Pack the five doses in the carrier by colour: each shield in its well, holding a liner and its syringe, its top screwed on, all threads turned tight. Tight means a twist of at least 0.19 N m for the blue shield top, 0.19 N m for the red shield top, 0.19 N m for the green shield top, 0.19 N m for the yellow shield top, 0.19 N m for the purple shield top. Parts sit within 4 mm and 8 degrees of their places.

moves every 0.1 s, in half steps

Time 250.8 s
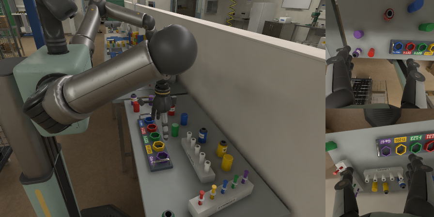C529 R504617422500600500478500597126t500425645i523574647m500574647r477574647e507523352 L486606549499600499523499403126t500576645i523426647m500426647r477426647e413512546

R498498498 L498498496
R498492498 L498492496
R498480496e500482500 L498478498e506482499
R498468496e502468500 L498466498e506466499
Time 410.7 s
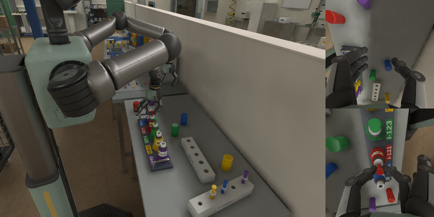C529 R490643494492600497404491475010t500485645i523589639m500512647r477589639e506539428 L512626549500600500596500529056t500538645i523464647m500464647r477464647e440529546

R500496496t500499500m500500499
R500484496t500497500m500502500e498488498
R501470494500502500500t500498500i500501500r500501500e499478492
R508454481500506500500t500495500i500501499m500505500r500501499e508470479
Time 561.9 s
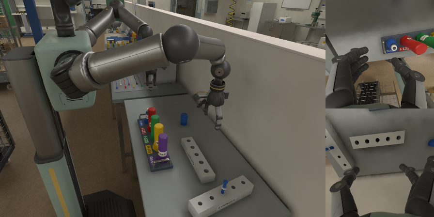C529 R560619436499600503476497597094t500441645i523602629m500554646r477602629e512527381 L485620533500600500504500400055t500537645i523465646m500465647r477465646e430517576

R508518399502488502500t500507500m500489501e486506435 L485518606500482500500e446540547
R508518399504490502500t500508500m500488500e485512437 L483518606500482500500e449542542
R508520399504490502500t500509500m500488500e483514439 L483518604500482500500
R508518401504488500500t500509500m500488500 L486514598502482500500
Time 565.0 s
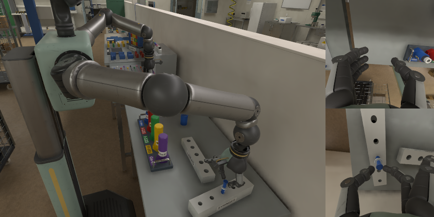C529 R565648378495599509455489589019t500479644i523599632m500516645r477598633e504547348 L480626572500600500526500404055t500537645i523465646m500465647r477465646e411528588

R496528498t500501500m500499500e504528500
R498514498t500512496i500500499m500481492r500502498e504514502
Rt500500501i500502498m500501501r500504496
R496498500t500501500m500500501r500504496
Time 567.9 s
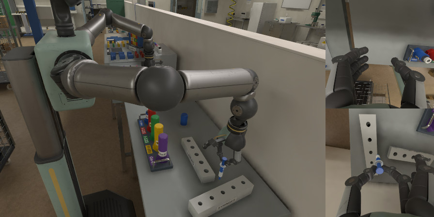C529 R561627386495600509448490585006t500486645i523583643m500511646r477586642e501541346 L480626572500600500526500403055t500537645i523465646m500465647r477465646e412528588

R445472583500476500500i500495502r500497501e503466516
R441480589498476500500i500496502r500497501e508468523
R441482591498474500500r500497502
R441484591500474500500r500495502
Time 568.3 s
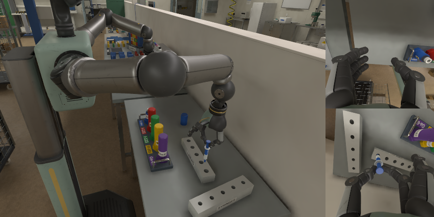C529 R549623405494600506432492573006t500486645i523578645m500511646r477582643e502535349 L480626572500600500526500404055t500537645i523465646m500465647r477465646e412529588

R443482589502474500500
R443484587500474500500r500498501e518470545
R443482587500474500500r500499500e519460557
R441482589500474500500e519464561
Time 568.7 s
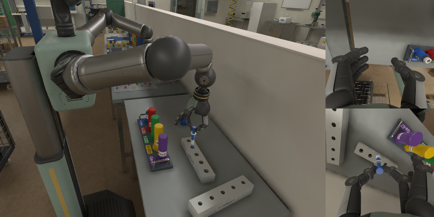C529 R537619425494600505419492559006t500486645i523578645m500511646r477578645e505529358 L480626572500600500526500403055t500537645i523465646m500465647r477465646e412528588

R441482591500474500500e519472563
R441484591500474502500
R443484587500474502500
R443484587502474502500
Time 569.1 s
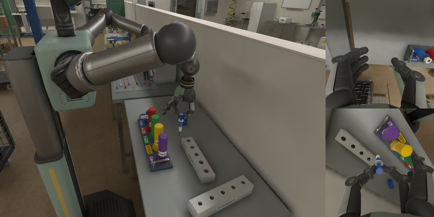C529 R525616445493600503409492542006t500486645i523578645m500511646r477578645e509524373 L480626572500600500526500403055t500537645i523465646m500465647r477465646e412528588

R443482587502474500500e513482577
R443482587500474500500e507478586
R443482587500474502500e503480588
R443482589502474502500
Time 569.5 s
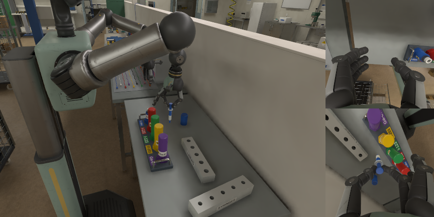C529 R513612464492600501403492523006t500486645i523578645m500511646r477578645e511520390 L480626572500600500526500403055t500537645i523465646m500465647r477465646e412529588

R443482589502474502500
R443484587500474502500
R443484585500474500500
R443484587502474500500e478486592
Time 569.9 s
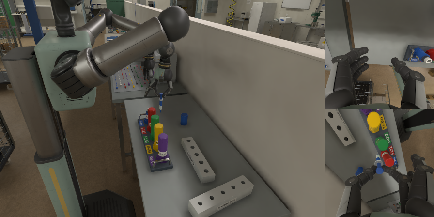C529 R501609484491600499400491504006t500486645i523578645m500511646r477578645e509517410 L480626572500600500526500403055t500537645i523465646m500465647r477465646e412529588

R443482587502474502500e471486591
R443482587502474502500e466490591
R445484585500476502500e460494592
R448494577500478502500
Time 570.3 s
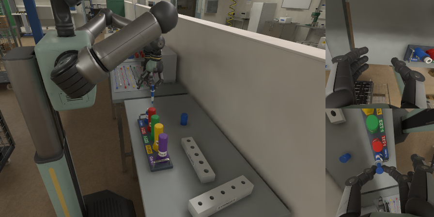C529 R489606503490599498402490485006t500486645i523578645m500511646r477578645e501514430 L480626572500600500526500403055t500537645i523465646m500465647r477465646e412528588

R454506568502480502500
R468528547502484502500
R480542528502490500500
R491548511
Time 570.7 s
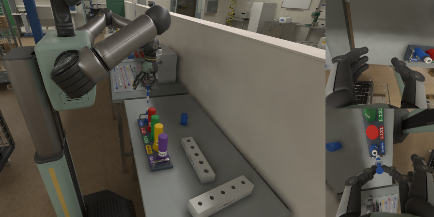C529 R483613513490599497404489475006t500486645i523578645m500511646r477578645e496518442 L480626572500600500526500403055t500537645i523465646m500465647r477465646e412528588

R496544500t500511495m500486494
R498530496
R498514496
hold
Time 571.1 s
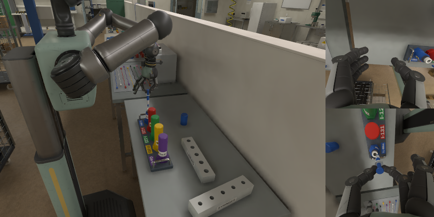C529 R483619513490599497404489475006t500487644i523578645m500511646r477578645e497522444 L480626572500600500526500403055t500537645i523465646m500465647r477465646e412528588

hold
hold
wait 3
R498500494
hold
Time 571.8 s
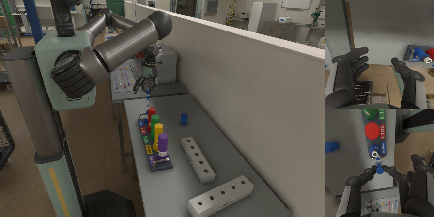C529 R483619513490599497404490475006t500487644i523578645m500511646r477578645e498522444 L480626572500600500526500403055t500537645i523465646m500465647r477465646e412528588

R499498494
hold
hold
R504506502
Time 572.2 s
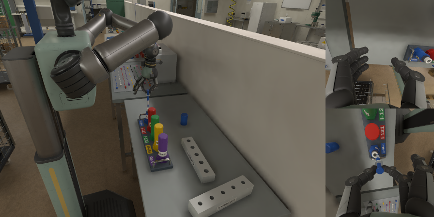C529 R483619513490599497404490475006t500487644i523578645m500511646r477578645e498522444 L480626572500600500526500403055t500537645i523465646m500465647r477465646e412528588

R508512505500500502500
R508518505
R506520503
R502524500
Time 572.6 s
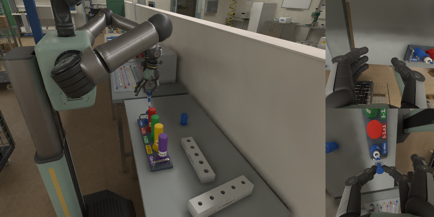C529 R485622514489599497404489475006t500487644i523578645m500511646r477578645e498525445 L480626572500600500526500404055t500537645i523465646m500465647r477465646e412528588

R500526498
R498528496
R500530498
R498540498
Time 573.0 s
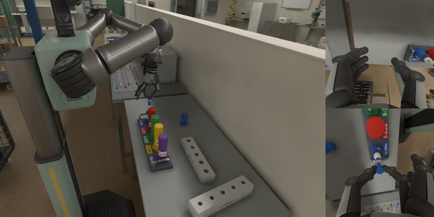C529 R485629515489599497404489475006t500487644i523578645m500511646r477578645e499529447 L480626572500600500526500403055t500537645i523465646m500465647r477465646e412528588

R498548496
R498550496e499528514
R498544498
R498534496
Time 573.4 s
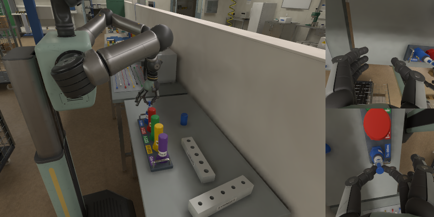C529 R485640515489599497404489475006t500487644i523578645m500511646r477578645e499535449 L480626572500600500526500404055t500537645i523465646m500465647r477465646e412528588

R498522496
R500510496
hold
hold
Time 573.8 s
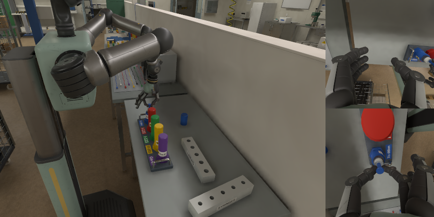C529 R485643514489599497404489475006t500487644i523578645m500511646r477578645e499537449 L480626572500600500526500404055t500537645i523465646m500465647r477465646e412528588

hold
hold
R498500498t500505498m500493497
Rt500501500m500499500
Rt500499500m500501500
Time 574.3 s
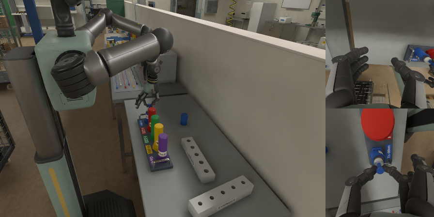C529 R485643515489599497404489475009t500486644i523578645m500513647r477578645e499537450 L480626572500600500526500403055t500537645i523465646m500465647r477465646e412528588

Rt500499500
Rt500499500
R500498496t500498500i500502499m500501500r500502499
R500486496t500494500i500503499m500505500r500503499
R499472494t500490500i500513493m500510500r500513493
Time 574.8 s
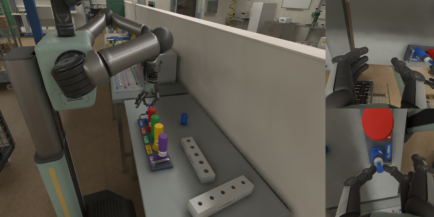C529 R485641515489599497404489475016t500482645i523581644m500516647r477580644e499536449 L480626572500600500526500403055t500537645i523465646m500465647r477465646e412528588

R497454484i500516490r500517490
R495440470t500495500i500516489r500516490
R493440446500500498500i500512491m500502500r500512491
R492454424502500496500i500508494r500507494
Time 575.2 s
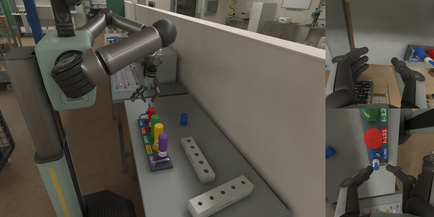C529 R484630506490600498404490475029t500476645i523599632m500523647r477599632e502529442 L480626572500600500526500403055t500537645i523465646m500465647r477465646e412528588

R490472408501500494500i500505496r500505496e526466430
R490484401
R489492399500500496500
R487494399501500494500i500501499
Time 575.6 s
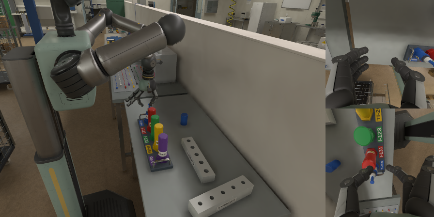C529 R482627486494600499403494475029t500476645i523601631m500523647r477603629e508523425 L480626572500600500526500403055t500537645i523465646m500465647r477465646e412528588

R487494399501500494500i500502498
R487494397500500496500e512484425
R490494403500500496500
R490494410500500496500
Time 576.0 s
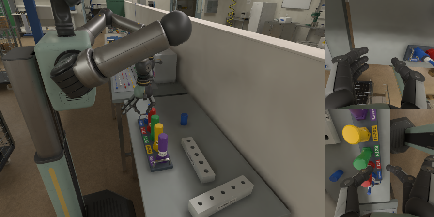C529 R480626465498600500403498475029t500476645i523601631m500523647r477603629e511520408 L480626572500600500526500403055t500537645i523465646m500465647r477465646e412528588

R492494428500500496500
R494492448
R495492470500500498500
R497494486
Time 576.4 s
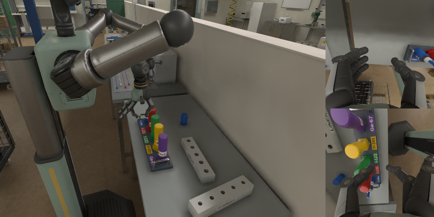C529 R479625455500600500403500475029t500476645i523601631m500523647r477603629e511519399 L480626572500600500526500404055t500537645i523465646m500465647r477465646e412528588

R498496494
hold
hold
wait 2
L500496496
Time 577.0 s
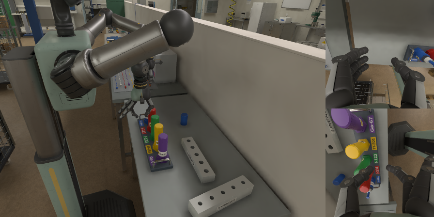C529 R479624455500600500403500475029t500476645i523601631m500523647r477603629e511518398 L480626572500600500526500403055t500537645i523465646m500465647r477465646e412528588

L499496494
hold
hold
hold
B499501496
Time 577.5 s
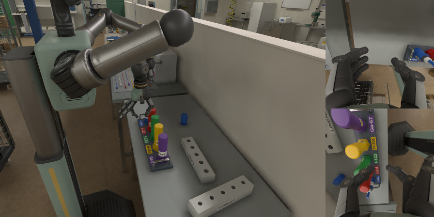C529 R479624455500600500403500475029t500476645i523601631m500523647r477603629e511518398 L480626572500600500526500403055t500537645i523465646m500465647r477465646e412528588

B497503482
B494505464
B491507449
B489509441
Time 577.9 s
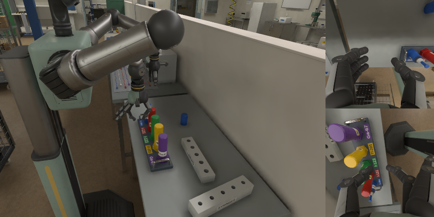C529 R476624447500600500401500487029t500476645i523601631m500523647r477603629e503518389 L491626562500600500515500401055t500537645i523465646m500465647r477465646e422528587

B489509440
B491508447
B493506459
B496504478
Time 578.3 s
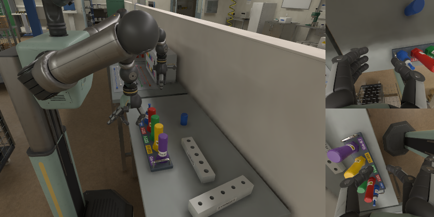C529 R470624437500600500400500501029t500476645i523601631m500523647r477603629e487518374 L501626549500600500500500400055t500537645i523465646m500465647r477465646e439528583

hold
hold
hold
hold
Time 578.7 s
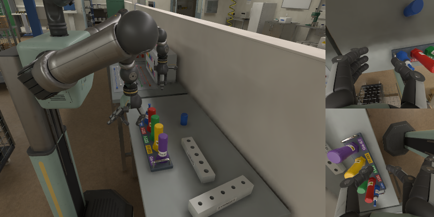C529 R470624437500600500400500501029t500476645i523601631m500523647r477603629e486519374 L502626549500600500500500400055t500537645i523465646m500465647r477465646e440528583

hold
L498484496500498500500t500504500i500496500m500496500r500496500
L503470494500492500500
L515470487500474500500t500503500m500497500
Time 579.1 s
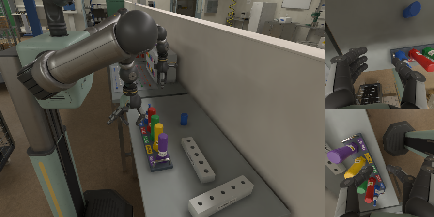C529 R470624437500600500400500501029t500476645i523601631m500523647r477603629e486518374 L503622548500600500505500400060t500540645i523462646m500462647r477462646e440527582

L526478476500452500500
L539500465500432502500
L551522460500416502500
L556534455500406502500e567518456
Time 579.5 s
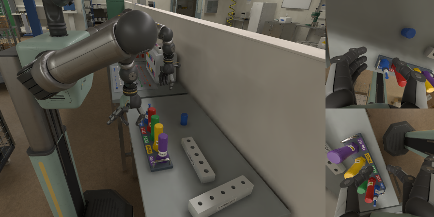C529 R470624437500600500400500501029t500476645i523601631m500523647r477603629e486518374 L512624541498600499556500417061t500540645i523462646m500461646r477462646e449528577

L556538455500402500500e566520452
L556536455500402500500e562530455
L556536455500402500500e562540453
L554536455500402500500e558538449
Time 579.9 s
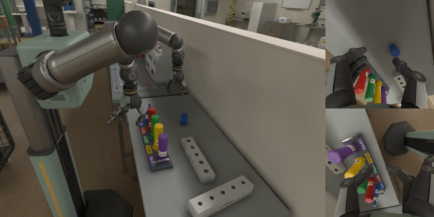C529 R470624437500600500400500501029t500476645i523601631m500523647r477603629e486518374 L525633531498600499597502476061t500540645i523462646m500461646r477462646e463534567

L556538455500402500500
L556538455500404502500
L552540455502406502500
L543546462502422500500
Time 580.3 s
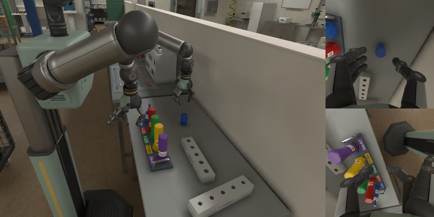C529 R470624437500600500400500501029t500476645i523601631m500523647r477603629e486518374 L537642522497600498590503544061t500540645i523462646m500461646r477462646e474543555

L534552471500440500500
L519552484500464500500
L507546493500484498500
L500530498500494498500
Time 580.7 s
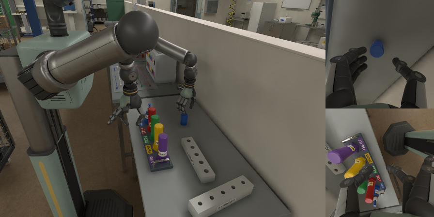C529 R470624437500600500400500501029t500476645i523601631m500523647r477603629e486518374 L541653519497600498577504564061t500540645i523462646m500461646r477462646e479552548

L496512502
L498502500
hold
hold
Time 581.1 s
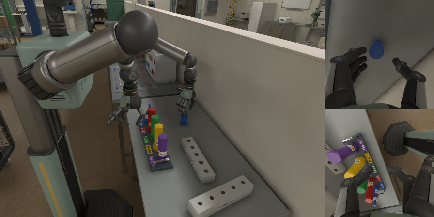C529 R470624437500600500400500501029t500476645i523601631m500523647r477603629e486518374 L541654519497600498576503564061t500540645i523462646m500461646r477462646e479553547

hold
L492504499t500497500i500503500m500503500r500503500
L488514497t500492499i500504500m500504500r500504500
L486524495t500499500i500501500m500501500r500501500
L485532493t500496500i500502500m500502500r500502500
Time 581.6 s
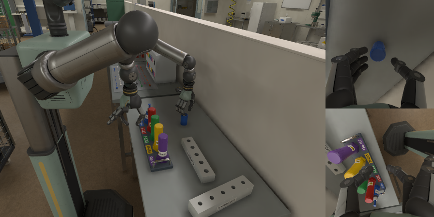C529 R470624437500600500400500501029t500476645i523601631m500523647r477603629e486518374 L539657518497600498576503564055t500536644i523464646m500464647r477464646e479555548

L490532495t500487498i500508499m500508499r500508499
L494528499t500498500i500503500m500503500r500503500
L498520500502502500500t500493499i500504500m500504500r500504500
L498510498t500504501i500499501m500499501r500499501
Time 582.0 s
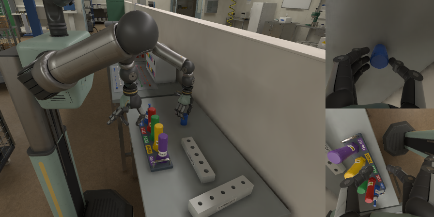C529 R470624437500600500400500501029t500476645i523601631m500523647r477603629e486518374 L538664518497600498577503564045t500531644i523468646m500468646r477468646e479559548

L496502498500500500500
L496500500m500499500
hold
hold
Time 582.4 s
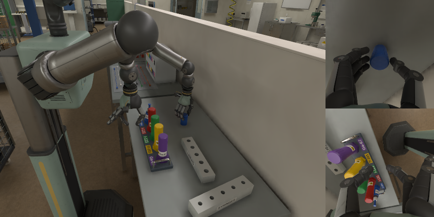C529 R470624437500600500400500501029t500476645i523601631m500523647r477603629e486518374 L538664518497600498577503564048t500534645i523468647m500468647r477468647e479559547

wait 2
Lt500497500i500504500m500504500r500504500
L498500498t500495500i500505500m500505500r500505500
Li500505500m500505500r500505500
Lt500495500i500505500m500501500r500505500
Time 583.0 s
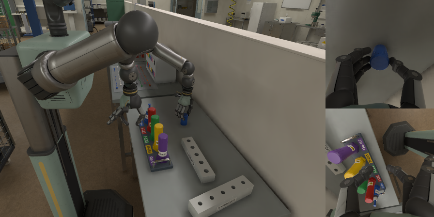C529 R470624437500600500400500501029t500476645i523601631m500523647r477603629e486518374 L538665518497600498577503564042t500530645i523472647m500471647r477472647e479559547

Lt500499500i500505500r500505500
Lt500501500i500505500r500505500
L496498500t500501500i500505500r500505500
Li500505500r500505500
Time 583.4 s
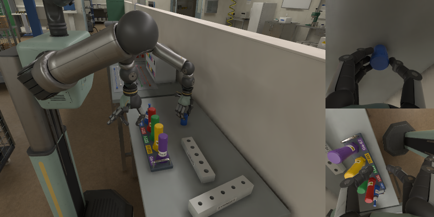C529 R470624437500600500400500501029t500476645i523601631m500523647r477603629e486518374 L538665518497600498577503564043t500531645i523478647m500470647r477478647e479559547

Li500505500r500505500
Li500505500r500505500
Li500505500r500505500
Li500506500r500502500
Lt500499500i500501500
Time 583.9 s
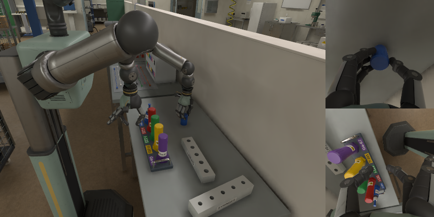C529 R470624437500600500400500501029t500476645i523601631m500523647r477603629e486518374 L538664518497600498577503564042t500531645i523484647m500471647r477483647e479559547

Lt500487497i500505498m500506499r500506498
Lt500478493i500510496m500511498r500511496
Lt500477492i500512495m500512497r500512495
Lt500478492i500512495m500513497r500514495
Li500511496
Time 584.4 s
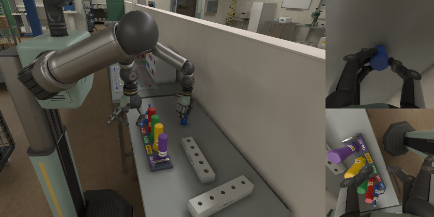C529 R470624437500600500400500501029t500476645i523601631m500523647r477603629e486518374 L538665518497600498577504564038t500528644i523486646m500472646r477484646e479559547

Lm500513497
hold
L498494498
L498482496
L494466497500496500500t500477492m500514497r500514495
